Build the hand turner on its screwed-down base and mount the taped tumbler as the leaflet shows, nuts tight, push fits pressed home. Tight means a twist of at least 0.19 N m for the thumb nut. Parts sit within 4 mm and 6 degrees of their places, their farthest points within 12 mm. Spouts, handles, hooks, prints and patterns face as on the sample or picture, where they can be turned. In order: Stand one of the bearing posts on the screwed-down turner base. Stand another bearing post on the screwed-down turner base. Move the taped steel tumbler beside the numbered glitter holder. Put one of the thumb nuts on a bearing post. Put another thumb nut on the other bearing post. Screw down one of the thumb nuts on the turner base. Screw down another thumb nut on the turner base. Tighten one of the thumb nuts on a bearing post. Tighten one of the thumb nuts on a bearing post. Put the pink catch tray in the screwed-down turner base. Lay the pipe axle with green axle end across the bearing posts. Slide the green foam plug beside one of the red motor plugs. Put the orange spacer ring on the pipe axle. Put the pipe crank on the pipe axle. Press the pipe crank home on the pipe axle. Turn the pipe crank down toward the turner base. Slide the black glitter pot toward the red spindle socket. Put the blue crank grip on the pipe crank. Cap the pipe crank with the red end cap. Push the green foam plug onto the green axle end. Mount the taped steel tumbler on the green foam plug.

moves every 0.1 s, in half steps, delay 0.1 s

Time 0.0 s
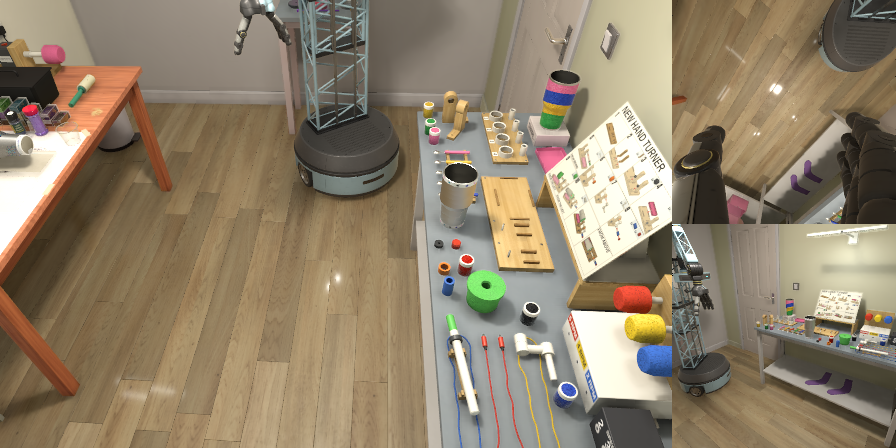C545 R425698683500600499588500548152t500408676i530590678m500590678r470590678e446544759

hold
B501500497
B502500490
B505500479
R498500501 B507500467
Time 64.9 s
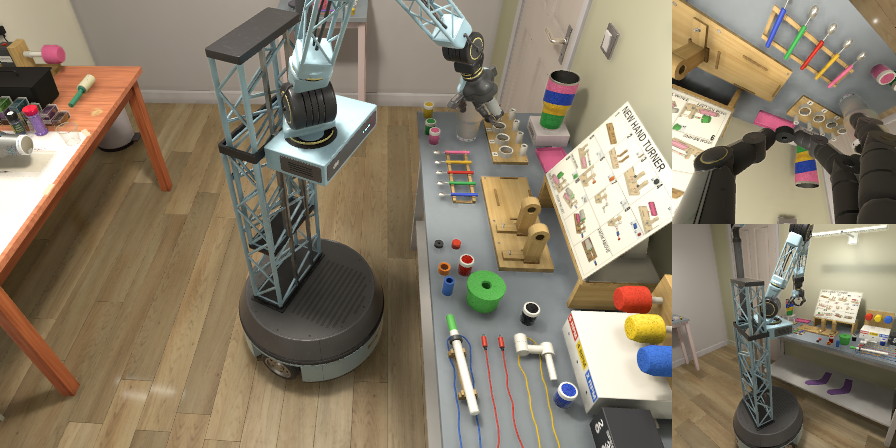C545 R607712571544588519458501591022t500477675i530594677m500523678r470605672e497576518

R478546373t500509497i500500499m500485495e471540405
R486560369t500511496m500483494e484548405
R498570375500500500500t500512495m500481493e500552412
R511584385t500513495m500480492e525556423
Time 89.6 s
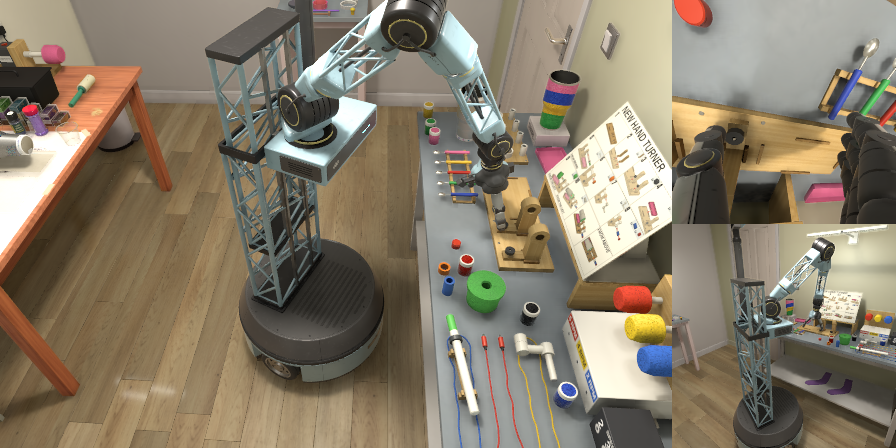C545 R610762535520596517484486598152t500408676i530591678m500590678r470591678e534601500

R493482485
R464476457494500499500
R437478427489502499500
R453500402485504497500
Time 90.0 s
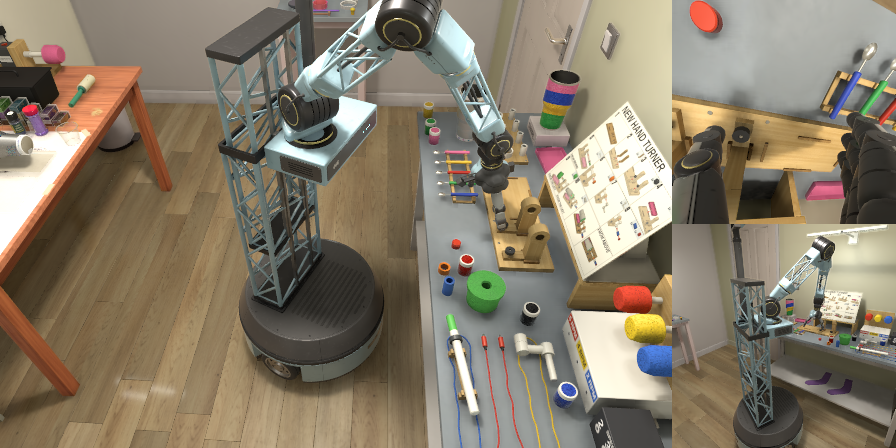C545 R606759529520597514484489598152t500408676i530591678m500590678r470591678e526596500

R492524393485504497500
R532542404487504500500
R547542425490504500500
R535528458493502501500
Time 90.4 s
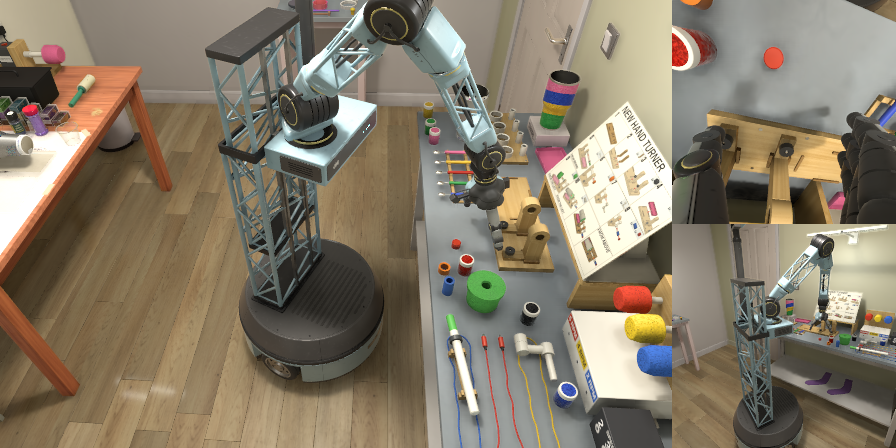C545 R605763510522597505487497599152t500408676i530591678m500590678r470591678e529600498

hold
hold
R501498502499500498500
hold
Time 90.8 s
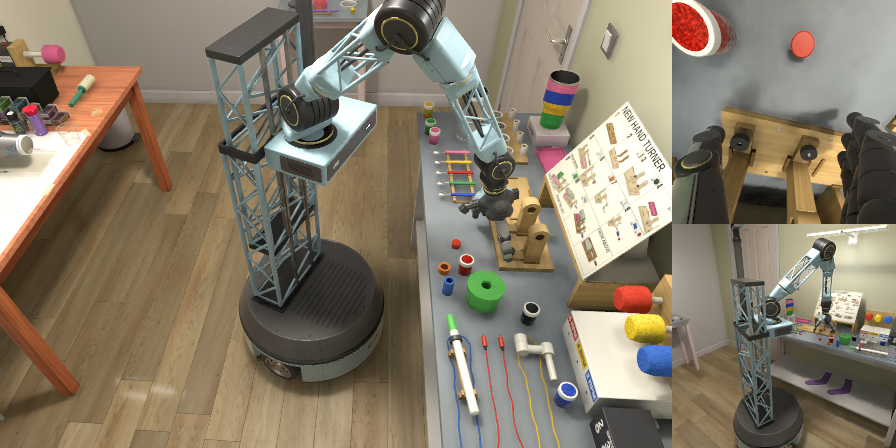C545 R608766506522598503487500599152t500408676i530591678m500590678r470591678e531601499

hold
R504508505
R505514512
R493512529
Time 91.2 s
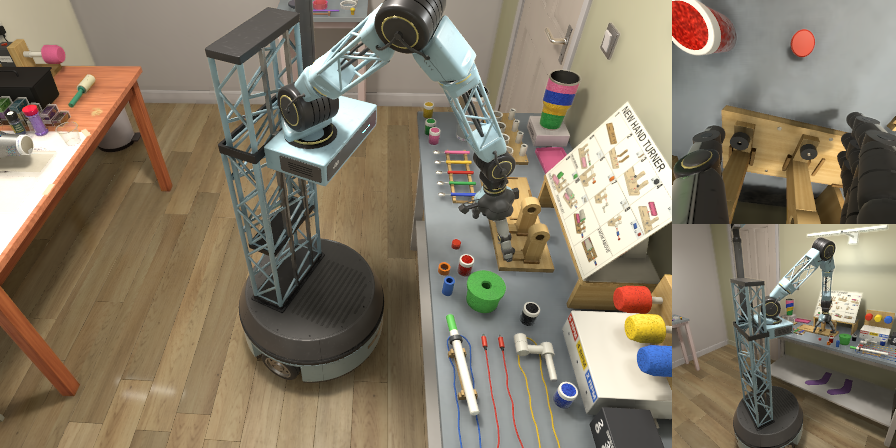C545 R609767507522597503487500599152t500408676i530591678m500590678r470591678e533602499

R480502542
R485498554
R506500557
R530502545500500500500
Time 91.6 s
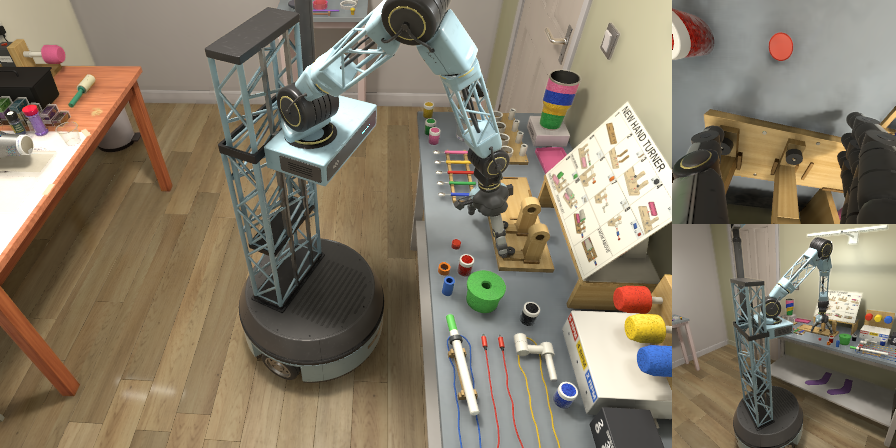C545 R607768515522597503487500599152t500406675i530591678m500590678r470591678e538598508

R548500530
R565498506t500504502
R563504479
R532502453t500499500
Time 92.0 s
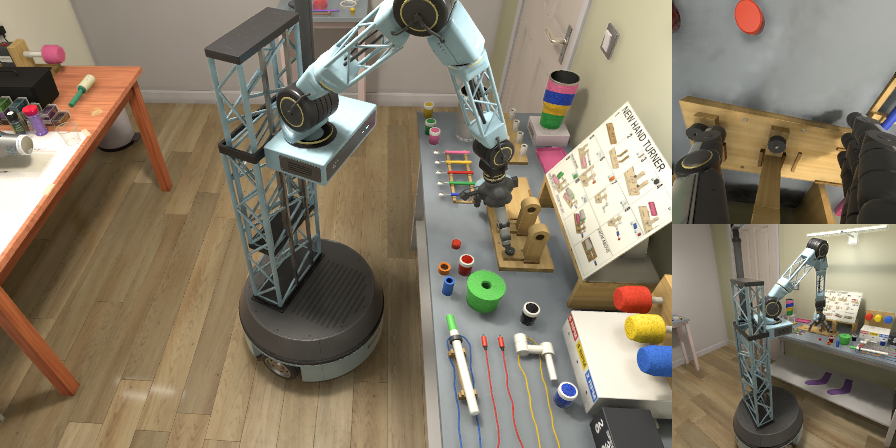C545 R616768520522598502489500599152t500410677i530591678m500590678r470591678e542601509

R508498444
R484500446t500495498
R463502452t500493497
R444502476t500494497
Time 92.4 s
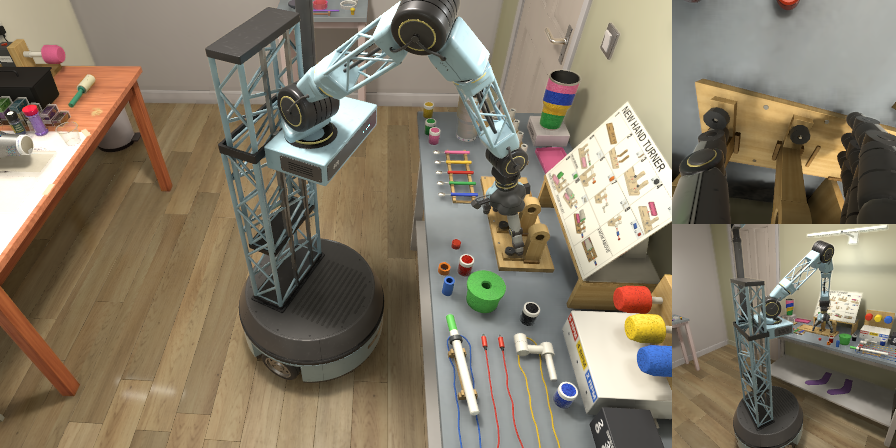C545 R618768510522597503485500599152t500408677i530591678m500590678r470591678e537604500

R440500503
R453500531
R473500546t500501500
R498500554t500502501
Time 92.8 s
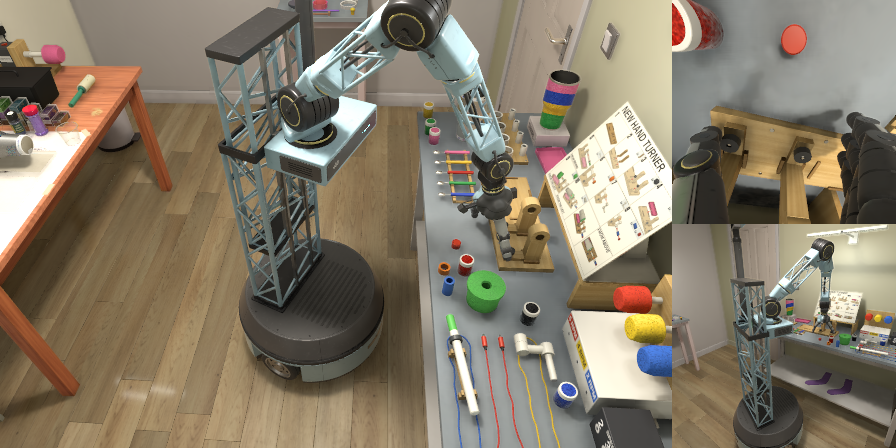C545 R607768511523597503487500599152t500404674i530591678m500590678r470591678e536599505

R521500550t500504501
R542500535t500505502
R558498517
R568500491t500506503
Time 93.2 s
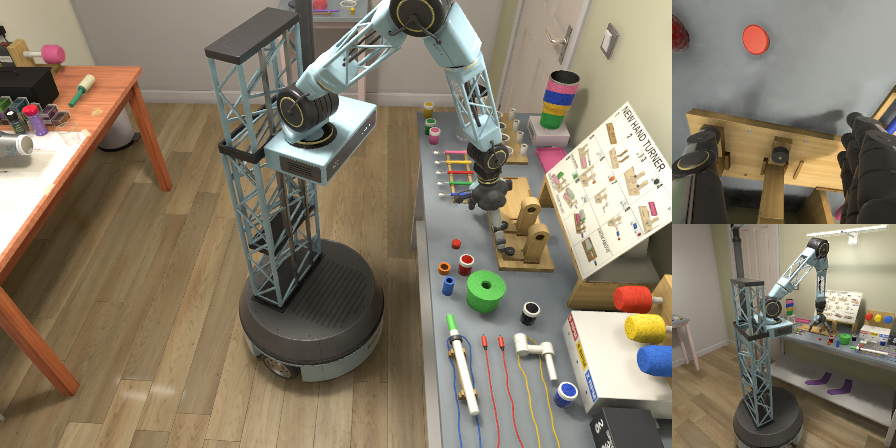C545 R610768520522598501492500600152t500407675i530591678m500590678r470591678e542598513

R550508464
R518502444t500499500
R496498441t500496498
R469500450t500494498
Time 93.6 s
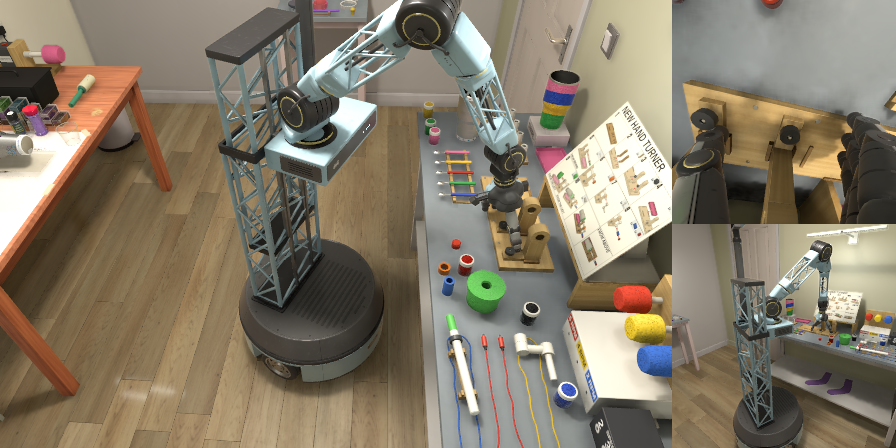C545 R619768514522597503487500599152t500413678i530591678m500590678r470591678e540604503

R451502460t500493497
R458500480t500496498
hold
Rt500501500
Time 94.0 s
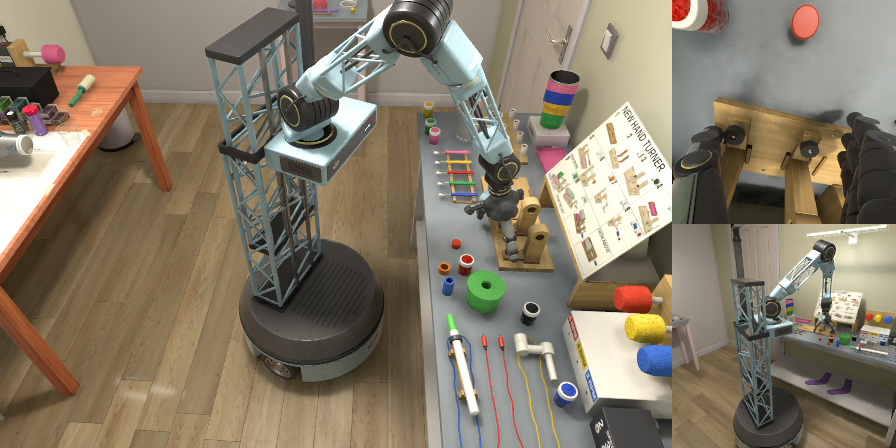C545 R612768507523597503486500599152t500406675i530591678m500590678r470591678e535603499

R500502500
Rt500502501
R489500506
R471498516
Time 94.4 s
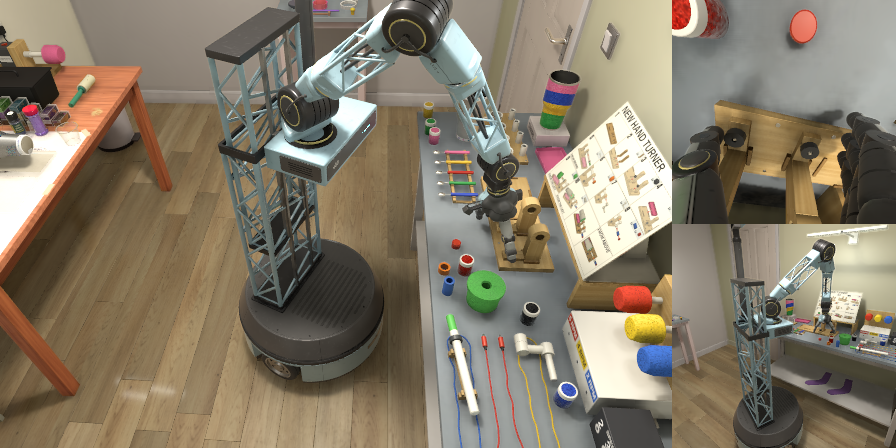C545 R612768507522597503487500599152t500407675i530591678m500590678r470591678e535603500

R464498532
R474498547
R499500552
R521500550
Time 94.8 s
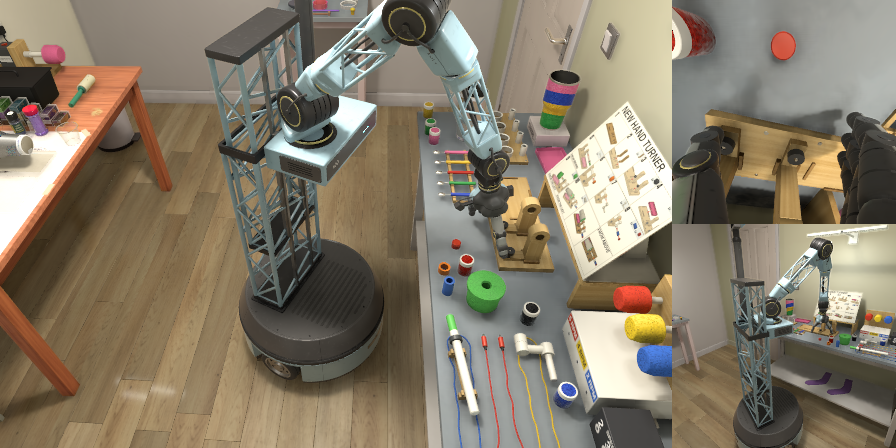C545 R607768514523597503488500599152t500406675i530591678m500590678r470591678e537598508

R539500535t500502501
R558500517
R559502490
R543502464
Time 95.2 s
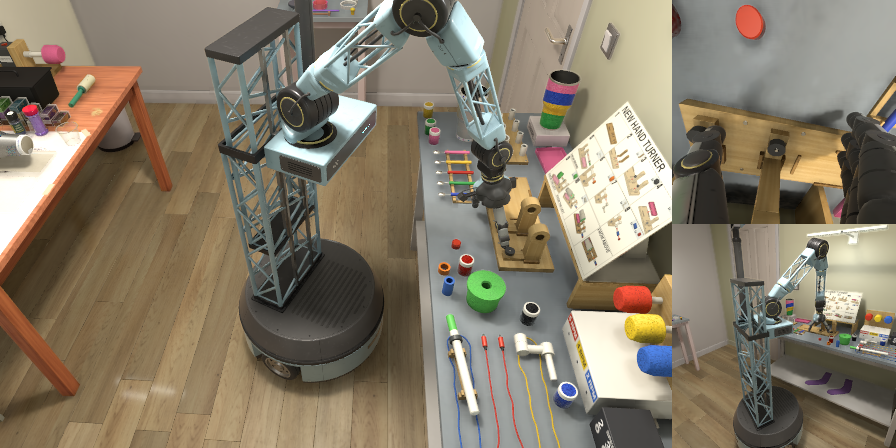C545 R615768520522597502488500599152t500409676i530591678m500590678r470591678e542601510

R522498451t500497499
R501500445
R475502448t500495498
R454500460t500495498
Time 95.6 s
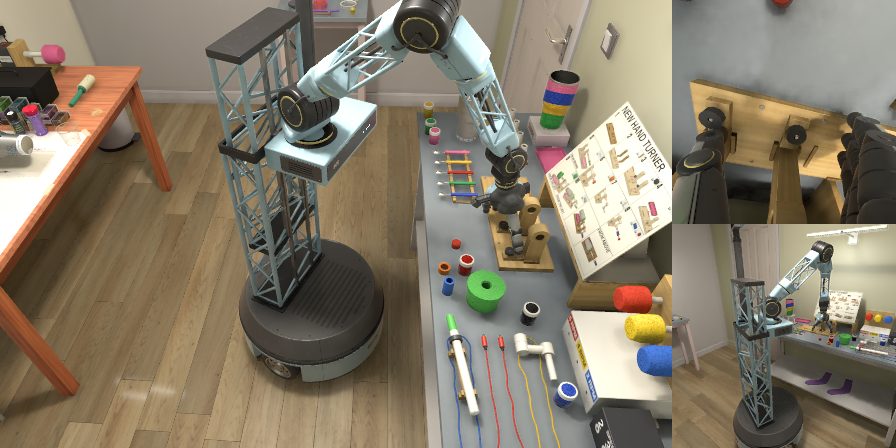C545 R619768512522597503486500599152t500410677i530591678m500590678r470591678e539604501

R443500485t500497498
R446500513
R461500535t500501500
R478500546
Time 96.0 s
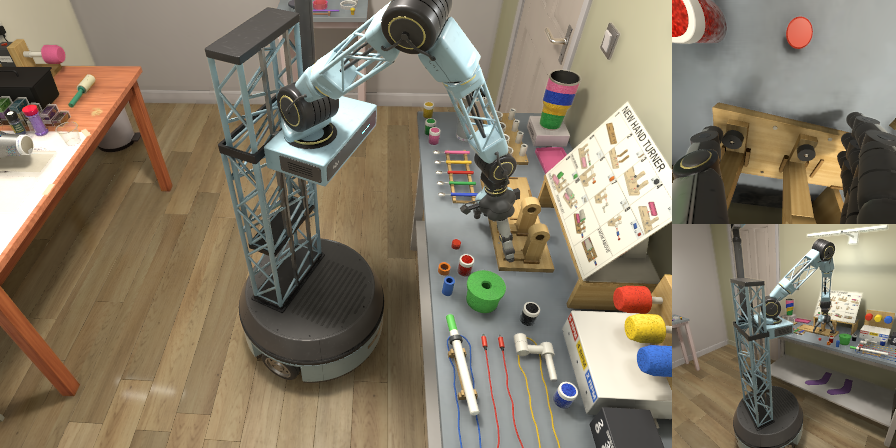C545 R608768510523597503487500599152t500405675i530591678m500590678r470591678e536600504

R501500551t500502501
R524500548t500503502
R542500533t500503502
R558498514t500505503
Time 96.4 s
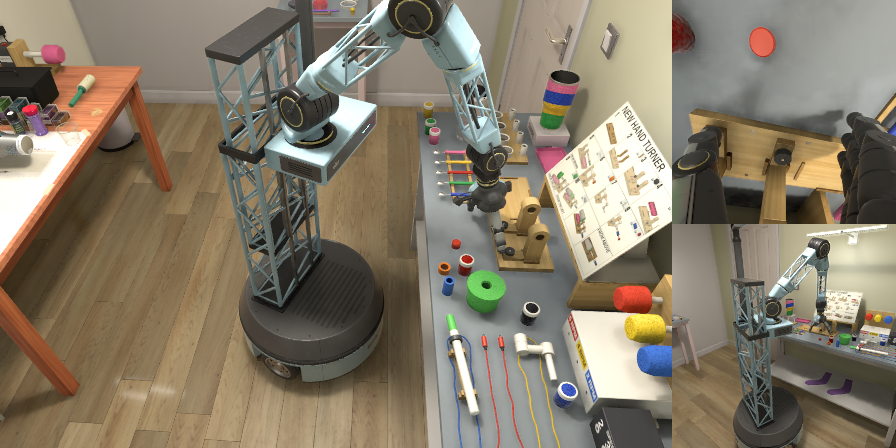C545 R608768519522598502490500600152t500403674i530591678m500590678r470591678e541598512

R566500489t500505502
R545506460t500501500
R518500446t500499499
R495498444t500496498
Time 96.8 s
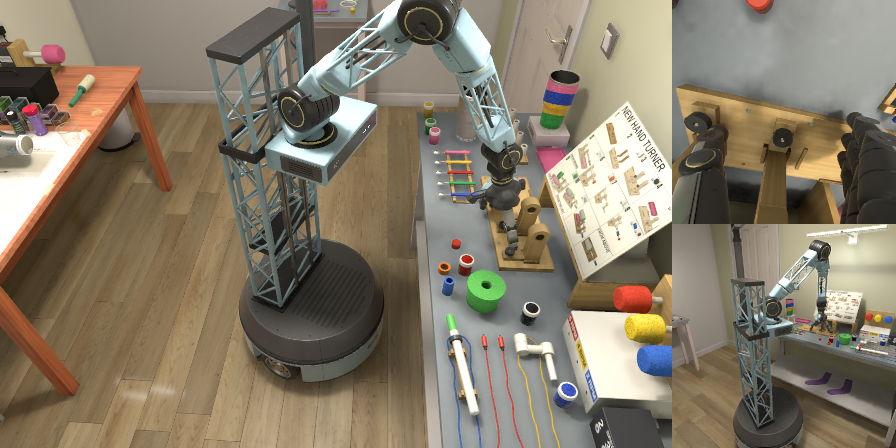C545 R618768516522598503488500599152t500413678i530591678m500590678r470591678e541603505

R472502450t500493497
R451502463t500491497
R441500489t500494498
R446498516
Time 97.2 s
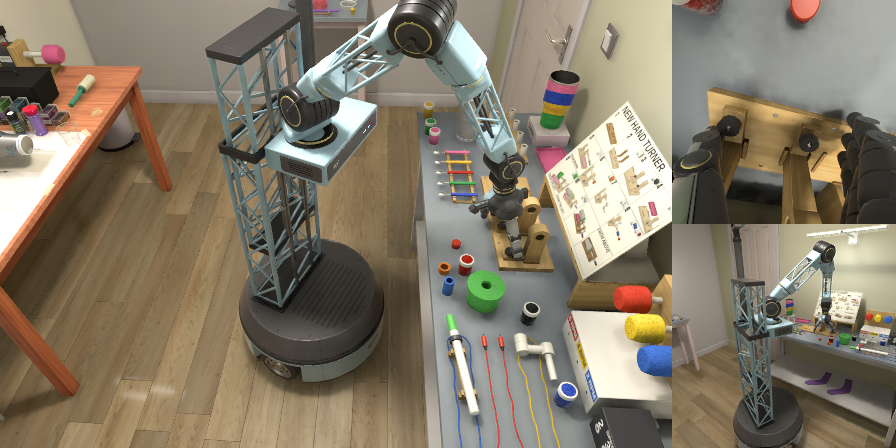C545 R613768508522597503486500599152t500404675i530591678m500590678r470591678e536603500

R462500536t500502500
R481500549t500503501
R497490541t500503501
R509472521t500503501
